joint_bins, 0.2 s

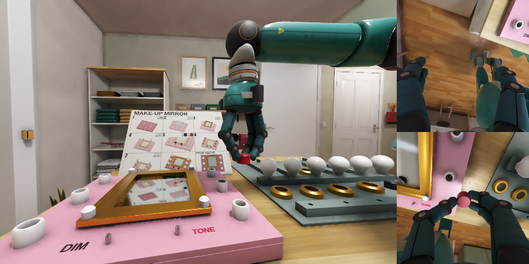R joints 102 79 -63 122 -78 94 -29, 420 -217 121, 0 -1 -100, 11 -99 1, 18, tips 0 -18 145, 12 17 146, -12 18 146. L joints 28 120 22 127 -52 91 -40, 320 301 218, 0 0 -100, 0 -100 0, 126, tips 0 75 145, 12 -74 147, -12 -74 147. Torso joints 413. Base. Head -20 2. Camera 185 -31 174, 94 -34 -3, -34 -94 0

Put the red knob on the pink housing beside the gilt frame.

135 105 127 137 127 129 169 7 128 128 128 128 128 128 128 128 128 128 128 128 128 128 128 128 255 128 128 128 128 128 128 128 128 128 128 128 128 128 128 128
